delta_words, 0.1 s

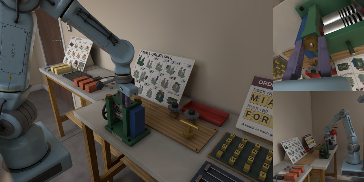R -54 337 625, -1 100 1, -54 -1 84, 24. Base. Camera 1369, 0 42 91, 100 1 0

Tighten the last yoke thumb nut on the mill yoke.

R right 4 up 1 away 3 cw 26 close 9 B500500500
